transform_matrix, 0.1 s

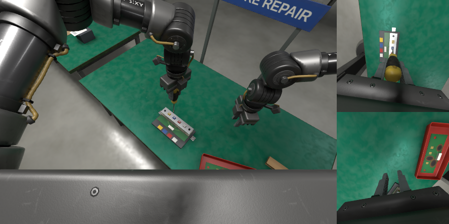R 397 -299 962, 0 0 -100, -100 0 0, 26. L 478 -27 1047, 1 0 -100, 63 -78 0, 31. Base. Head 0 60. Camera 118 0 1526, 50 0 -87, 0 -100 0
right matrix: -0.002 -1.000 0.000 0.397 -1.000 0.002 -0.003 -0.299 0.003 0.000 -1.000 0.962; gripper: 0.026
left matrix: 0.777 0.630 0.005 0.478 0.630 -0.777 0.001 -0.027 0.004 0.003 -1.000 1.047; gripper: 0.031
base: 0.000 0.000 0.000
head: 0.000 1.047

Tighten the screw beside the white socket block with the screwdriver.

right matrix: -0.002 -1.000 0.001 0.396 -1.000 0.002 -0.003 -0.299 0.003 -0.001 -1.000 0.962
left matrix: 0.399 0.917 -0.004 0.455 0.917 -0.399 0.001 -0.052 -0.001 -0.004 -1.000 1.048; gripper: 0.000
